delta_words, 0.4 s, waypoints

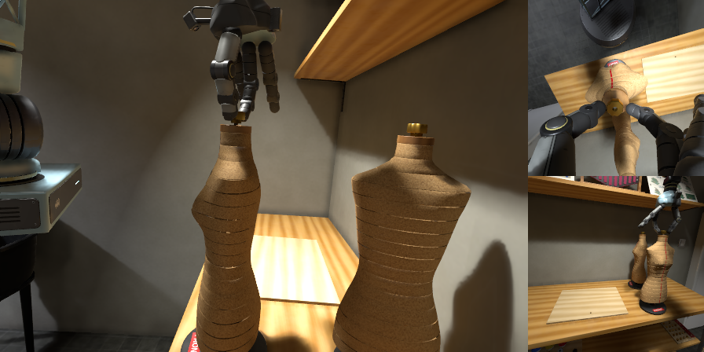R -47 -28 496, 0 100 0, 30 0 95, 34, tips 0 -30 176, 30 124 157, 0 27 178, -30 125 157. Camera 449, 1 17 98, 100 -7 0

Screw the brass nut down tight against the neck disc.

R left 1 ccw 39 close 11t500507500i500501499m500493500r500500500
